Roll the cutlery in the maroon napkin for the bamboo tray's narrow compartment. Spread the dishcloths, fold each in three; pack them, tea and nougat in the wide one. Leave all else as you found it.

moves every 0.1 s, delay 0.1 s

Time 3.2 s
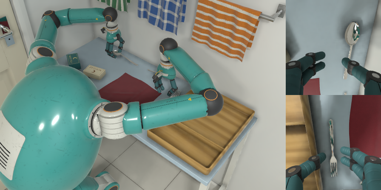C543 R524718496500600500424500566029t500476646i512522647m488522647e556671428 L463724578507599508565490576033t500526646i512476647m488476647e385677578

L514504513498500501500t500490497i500507498m500507498
L519507516498500502500t500496499i500503500m500503500
L518510515498500502500t500491498i500506499m500506499
L514513513498500502500t500500501i500500501m500500501
L511517511498500502500t500504502i500498501m500498501
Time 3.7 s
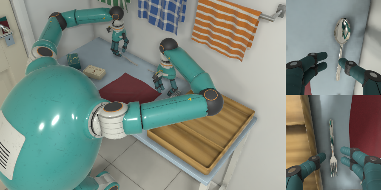C543 R524718496500600500424500566029t500476646i512522647m488522647e556671428 L469727584504600505565494576021t500518644i512481646m488481646e393680579

L508514508t500506502
hold
L500501500
hold
hold
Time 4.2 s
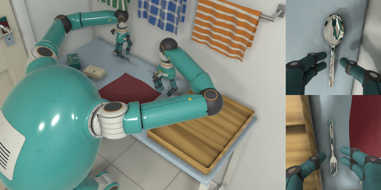C543 R524718496500600500424500565029t500476646i512522647m488522647e556671428 L473732588502600503565496576026t500522646i512479647m488479647e398682579

hold
L500500500
hold
hold
hold
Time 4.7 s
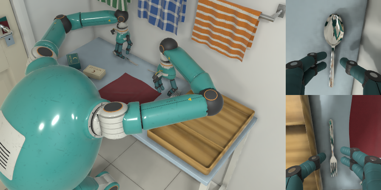C543 R524718496500600500424500565029t500476646i512522647m488522647e556671428 L473732588502600503565496576026t500522646i512479647m488479647e398682579

hold
hold
hold
hold
hold
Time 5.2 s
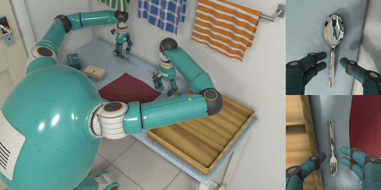C543 R524718496500600500424500566029t500476646i512522647m488522647e556671428 L473732588502600503565496576026t500522646i512479647m488479647e398682579

hold
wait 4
L500501500
L500503500499501501500
L500504500
L500505500499500501500
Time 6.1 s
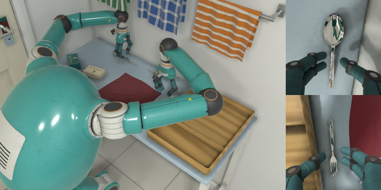C543 R524718496500600500424500565029t500476646i512522647m488522647e556671428 L473733588502600502565497576026t500522646i512479647m488479647e398683579

L500505501
L500505501
L500500500
Lt500501500
hold
